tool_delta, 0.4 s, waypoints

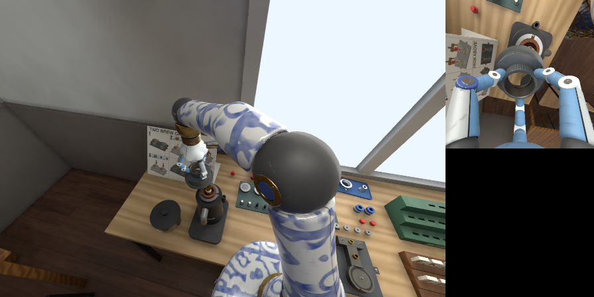R -95 496 378, 1 100 0, -44 1 -90, 53, tips 0 -35 146, 30 18 146, -29 17 146. Base. Camera 845, 0 71 70, 100 0 0

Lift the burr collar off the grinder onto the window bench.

R420494559500500583485t500521492i473484488m525485489 B500500500
